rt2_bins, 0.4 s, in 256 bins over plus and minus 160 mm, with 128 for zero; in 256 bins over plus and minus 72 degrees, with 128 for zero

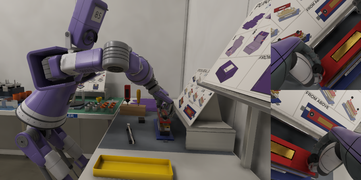R 577 -56 117, 0 -1 -100, 99 -15 0, 20, tips 15 30 124, 23 65 125, 5 64 124, -10 43 55. L 576 143 115, -1 0 -100, -97 25 1, 20, tips 13 -29 123, 24 -64 124, 6 -65 124, -10 -43 55. Base. Camera 469 -887 382, -6 99 -16, 100 7 2

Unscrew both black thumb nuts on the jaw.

0 128 128 128 128 128 197 242 128 128 128 128 128 128 128 128 128 128 128 128 128 129 128 128 127 197 241 128 128 128 128 128 128 128 128 128 128 128 128 128 128 128
